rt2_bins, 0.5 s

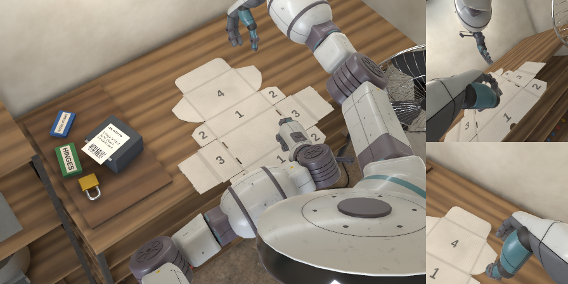R 765 -593 968, -51 19 -84, 85 -7 -53, 74, tips 22 11 153, 30 106 154, 6 106 155. L 418 -422 927, 23 -9 -97, -89 38 -24, 0, tips 44 -97 117, 40 -136 149, 7 -49 83. Base. Camera 26 310 2158, 37 -40 -84, -68 -74 5

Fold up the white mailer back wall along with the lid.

0 118 126 90 128 128 127 95 128 128 128 128 128 128 128 128 128 107 167 101 131 133 98 255 128 127 127 128 128 128 128 128 128 128 128 128
